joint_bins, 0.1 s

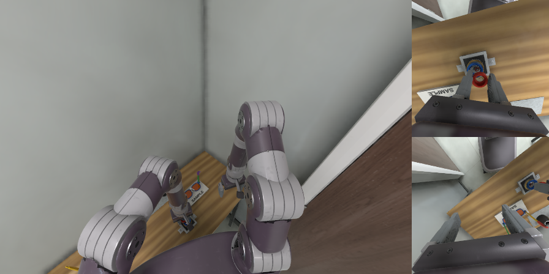R joints 15 20 28 124 0 8 -15, 322 -260 234, 0 0 -100, 0 100 0, 94. L joints -37 51 33 94 2 2 40, 322 -12 80, 0 0 -100, -7 100 0, 35. Torso joints 888. Base. Camera 20 -29 948, 68 -23 -70, -33 -95 0

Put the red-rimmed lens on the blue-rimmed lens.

128 129 127 128 128 128 128 255 126 129 130 124 127 129 131 79 128 128 128 128
